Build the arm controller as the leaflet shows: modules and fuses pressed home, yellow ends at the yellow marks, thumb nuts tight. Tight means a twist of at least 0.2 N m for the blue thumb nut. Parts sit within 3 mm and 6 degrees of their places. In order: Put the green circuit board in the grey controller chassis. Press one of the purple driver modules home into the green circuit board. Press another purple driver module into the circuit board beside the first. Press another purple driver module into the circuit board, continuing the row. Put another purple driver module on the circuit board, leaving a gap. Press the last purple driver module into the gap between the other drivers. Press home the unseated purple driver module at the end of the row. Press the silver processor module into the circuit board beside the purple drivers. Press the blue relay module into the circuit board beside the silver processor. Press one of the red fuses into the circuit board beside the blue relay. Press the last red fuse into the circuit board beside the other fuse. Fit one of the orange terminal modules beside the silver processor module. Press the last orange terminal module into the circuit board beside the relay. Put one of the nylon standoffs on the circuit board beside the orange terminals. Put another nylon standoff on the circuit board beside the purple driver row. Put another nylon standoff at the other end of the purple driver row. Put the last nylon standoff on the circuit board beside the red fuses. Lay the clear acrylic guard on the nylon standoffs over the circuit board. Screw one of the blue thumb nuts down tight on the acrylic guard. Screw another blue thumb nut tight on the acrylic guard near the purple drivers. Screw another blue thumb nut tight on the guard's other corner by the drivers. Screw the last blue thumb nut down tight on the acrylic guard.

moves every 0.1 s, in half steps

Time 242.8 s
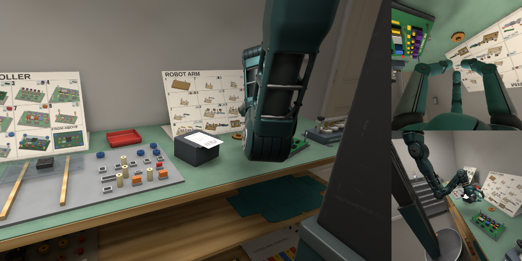C520 R549552439496571571428449547020t500482652i516509652m485509653e538540353

R417518442466422458500
R418520437465420461500
R419522433464416463500
R420520430464412465500
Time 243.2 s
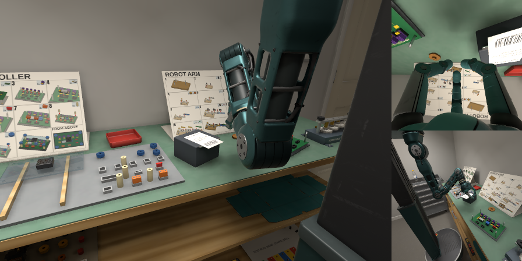C520 R533556426486587547403479509020t500482652i516509652m485509653e535541348

R422516430463410467500
R426514430463410469500
R429512432466408471500
R428510436469408474500
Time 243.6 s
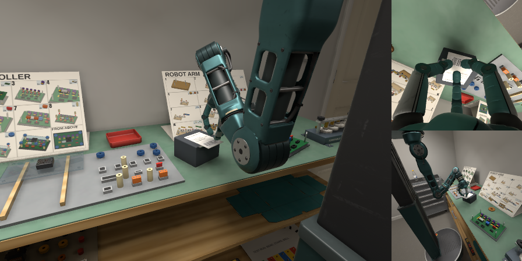C520 R515560408490599509420497440020t500482652i516509652m485509653e532541346

R427506441470406478500
R424504448475406480500
R410504465486406488500
R395502478493406498500
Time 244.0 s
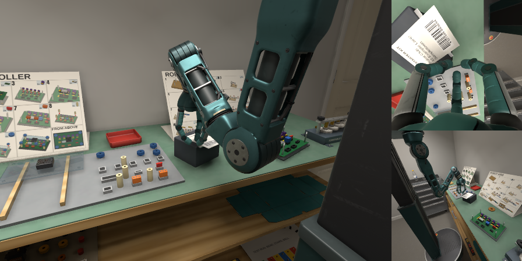C520 R497561398505600492477494403020t500482652i516509652m485509653e528541346

R387500480496408501500
R388500476499410502500
R409500476499426502500
R433500481499446502500
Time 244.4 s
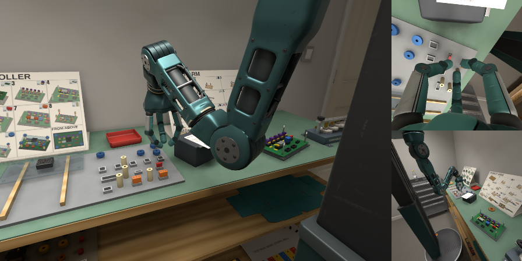C520 R476561393510599496536492407020t500482652i516509652m485509653e522540348

R464498490499472502500
hold
R500500500499500502500
hold
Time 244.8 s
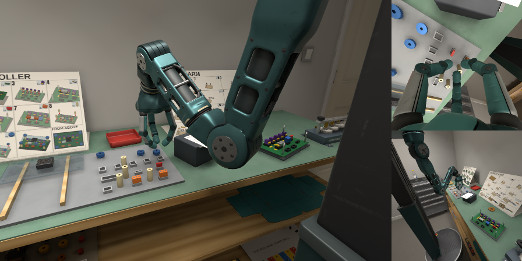C520 R473561392509599496544492410020t500482652i516509652m485509653e521540348

R500504500
R498522501503498503500
R499542502507496504500
R499552502509496503500
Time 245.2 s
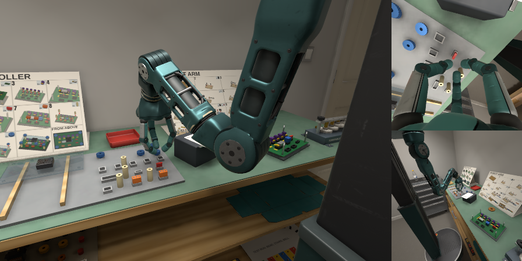C520 R473567393508600499546496411020t500482652i516509652m485509653e524540346

R499552502509496503500
R499544502507498504500
R501536502
R502530501
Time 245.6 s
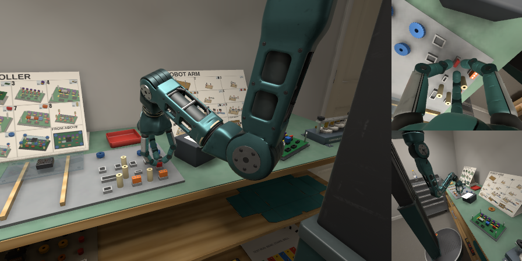C520 R473576393506600503547500412020t500482652i516509652m485509653e529541342

R502524501
R502516501
hold
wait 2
Rt500504500i496498500m505497500
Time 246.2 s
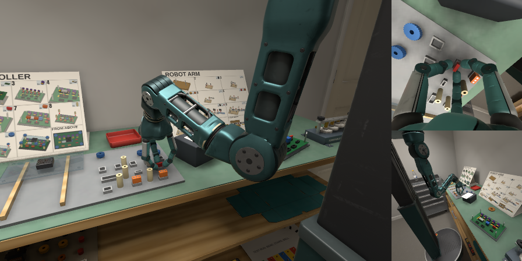C520 R473579393506600503547500412020t500482652i516509652m485509653e531542341

R500498500
Rt500504500i496498500m505497500
Rt500504500i496497500m505497499
R498500501t500499500i496497500m501499499
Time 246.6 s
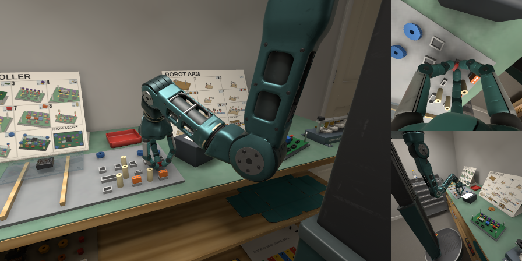C520 R473579393506600503547500412011t500486652i512507653m489506653e531542341

Rt500502499i497498498m504498498
Rt500507497i492495495m510494495
R500500500t500513494i488493492m515491492
Rt500514493i487492491m515491490
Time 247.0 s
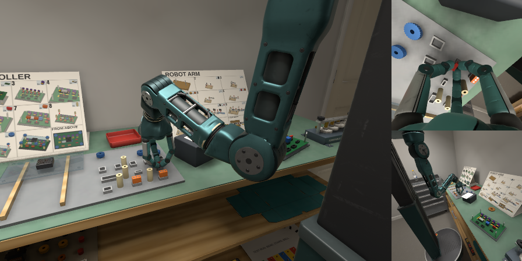C520 R473579393506600503547500412006t500486652i509505651m492504652e531542341

Rt500510495i492495495m508495495
Rt500512494i490494494m509494494
R500500500t500519490i483489488m516490489
R499500498t500523486i477486483m522486483
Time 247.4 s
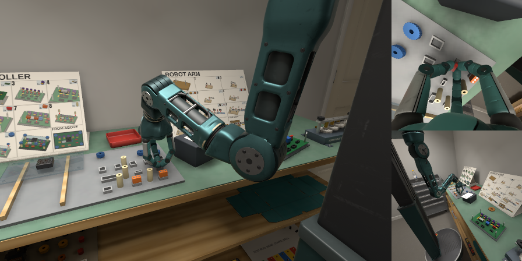C520 R473579393506600503547500412004t500487652i508505651m494504651e531542341

R499500498t500521487i480487485m519488486
R499498498t500518490i484489489m514490490
R499496498t500520488i482487486m516489488
R499494498t500519489i484488487m514489489
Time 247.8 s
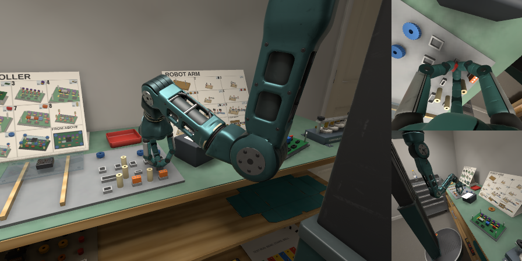C520 R474578393506600503547500412002t500487652i508505651m495503650e531542341

R499490498t500517490i486489489m512491491
R499488498i486489489m512490491
R500488500i487489489m512490491
R500490500i487489490m511490492
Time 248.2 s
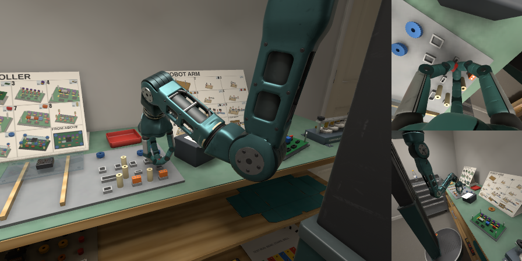C520 R473577392506600503547500412003t500487652i508505651m494503650e530542341

R500492500i487488490m511490492
Ri487488490m511490492
Ri487488490m511490492
Ri487488490m511489492
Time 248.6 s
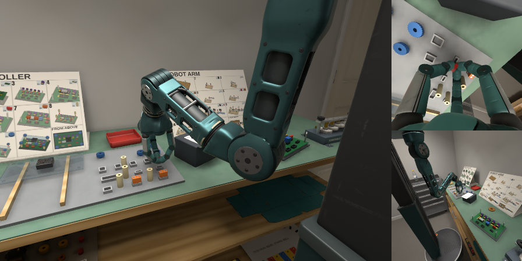C520 R473575392506600503547500412003t500487652i508505651m494503650e530541341

Rt500520488i485486487m514488489
Rt500522486i483484485m516486487
Ri479488484m516486487
Ri479488484m516486487
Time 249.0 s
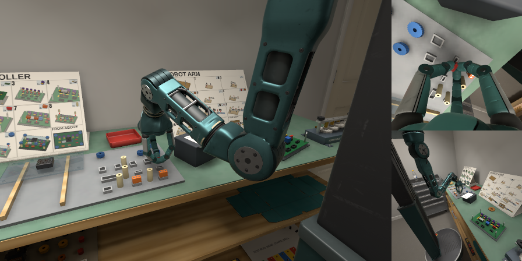C520 R473575392506600503547500412002t500487652i507504650m495503650e530541341

Rm516486487
Rm516486487
Rt500523486m515485487
Rm515485487
R500494500m515485487
R500486500m515485487
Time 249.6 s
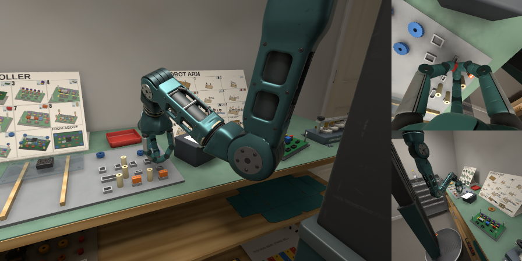C520 R473574392506600503547500412002t500487652i507504650m495503650e530541342

R502474501m515485487
R509462503500504500500t501523486m514485488
R537440512500526500500t501523486m514485488
R571426520500552500500t501523486m514484488
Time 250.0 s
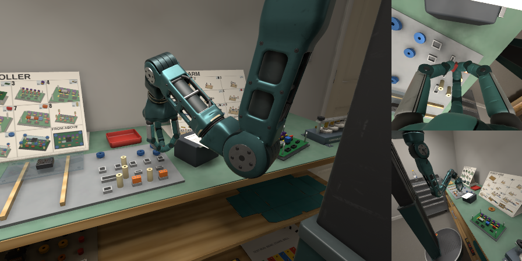C520 R479564394506600503535501406002t500487652i507504650m495503650e528541343

R603436523499574498500t501524484i478487482m516483486
R622458521499586498500t501527482i475486479m519482483
R626480514502592499500t501529479i472484475m522480479
R621494511502592501500t501530478i471483473m523479477
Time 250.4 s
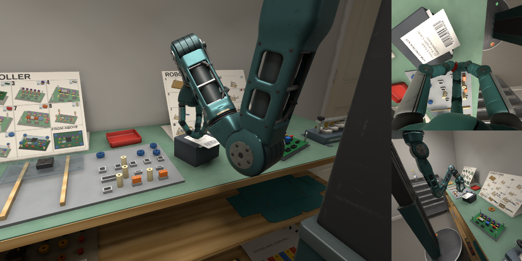C520 R504556398505600500472501404001t500487651i506504650m495503650e530541344

R603498523511592509500t501530479m523479478
R584496537522592518500t500527482m530483472
R575494546530592522500
R575492553533592526500
